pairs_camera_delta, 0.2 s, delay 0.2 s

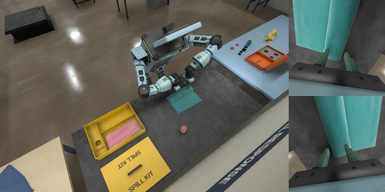R 292 -34 1293, 10 60 80, 50 66 -56, 49. L 439 -113 1333, 12 60 79, -51 -65 57, 49. Base. Camera 1973, -6 -53 -85

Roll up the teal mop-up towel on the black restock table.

R: position x=-7 y=+20 z=+51 rotation rx=-8.9 ry=+4.9 rz=-2.4 grip=+1 | L: position x=-6 y=+20 z=+51 rotation rx=-8.9 ry=+4.8 rz=-1.9
